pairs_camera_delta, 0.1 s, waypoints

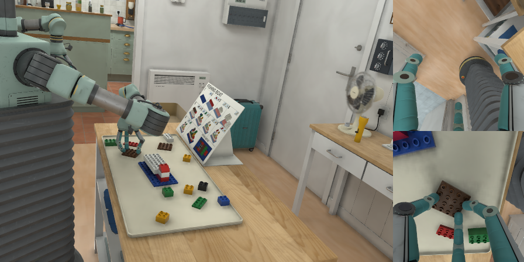R -297 74 1479, -12 93 35, -96 -19 19, 40, tips 0 -50 147, 15 9 147, -14 8 147. L -712 -304 1762, -12 93 35, 99 8 10, 142, tips 0 82 147, 71 -41 147, -71 -41 147. Base. Camera 648, 12 -93 -35

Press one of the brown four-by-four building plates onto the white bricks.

R: position x=+0 y=+2 z=+0 rotation rx=-0.1 ry=-0.5 rz=-0.5 grip=-17 thumb thumb_x=+0 thumb_y=+10 thumb_z=-1 index index_x=-7 index_y=-4 index_z=-4 middle middle_x=+8 middle_y=-4 middle_z=-4 | L: position x=+0 y=+0 z=+1 | base forward=+0 left=+0 turn_left=+0.0
